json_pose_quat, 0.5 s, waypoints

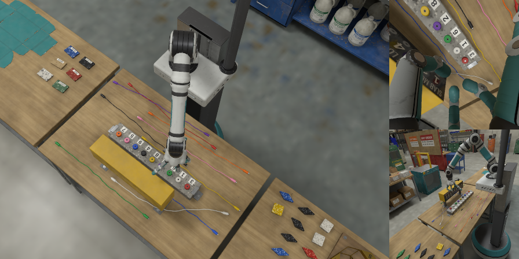R 450 268 290, -5 -5 -100, 4 100 -5, 28, tips 0 -22 132, 113 -36 129, 13 18 133, -13 18 133, -110 -36 132. Base. Camera 937 642 1965, -37 -22 -90, -61 79 6
{"arm": {"position": [0.450, 0.268, 0.290], "rotation": [0.024, -0.021, -0.999, 0.024], "gripper": 0.028, "thumb": [0.000, -0.022, 0.132], "index": [0.113, -0.036, 0.129], "middle": [0.013, 0.018, 0.133], "ring": [-0.013, 0.018, 0.133], "little": [-0.110, -0.036, 0.132]}, "base": [0.000, 0.000, 0.000]}

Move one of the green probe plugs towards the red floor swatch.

{"arm": {"position": [0.471, 0.183, 0.295], "rotation": [0.032, -0.335, -0.941, 0.030], "gripper": 0.027, "thumb": [0.000, -0.022, 0.133], "index": [0.113, -0.037, 0.129], "little": [-0.114, -0.037, 0.128]}}
